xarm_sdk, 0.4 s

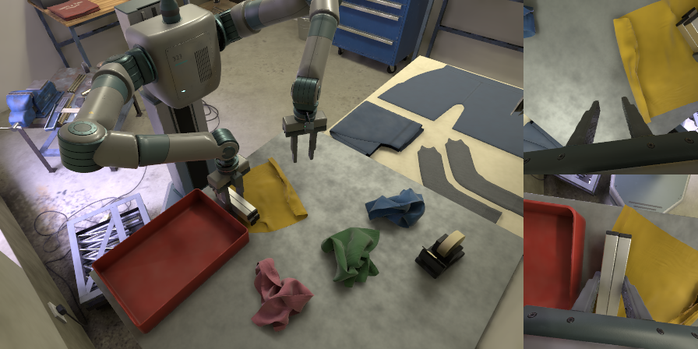R 550 -204 18, 0 1 -100, -1 100 1, 41. L 621 53 93, 0 1 -100, -54 -84 0, 46. Base. Camera 1134 -585 887, -51 45 -73, 70 71 -5
right.set_servo_cartesian([549.8, -203.5, 18.2, 179.6, 0.2, -179.5])
right.set_gripper_position(271)
left.set_servo_cartesian([620.7, 52.5, 93.0, -179.8, 0.2, -33.0])
left.set_gripper_position(304)
base.move(0.0, 0.0, 0.0)

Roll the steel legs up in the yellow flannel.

right.set_servo_cartesian([549.9, -203.7, 18.1, 179.6, 0.1, -179.5])
right.set_gripper_position(8)
left.set_servo_cartesian([608.1, 2.4, 66.8, -180.1, 0.2, -21.7])
base.move(0.2, 0.0, 0.0)
